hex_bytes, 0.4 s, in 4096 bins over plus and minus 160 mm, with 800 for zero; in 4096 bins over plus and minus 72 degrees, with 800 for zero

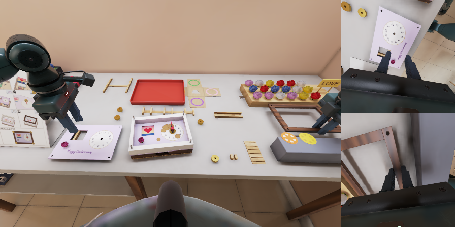R 543 409 344, 1 100 0, -3 0 -100, 17. L -285 326 295, 0 100 0, 12 0 -99, 36. Base. Head 0 44. Camera 457, 0 69 72, 100 0 0

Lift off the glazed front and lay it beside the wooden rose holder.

8037F995D800800800FF6800800800800800800AB8800800800800800
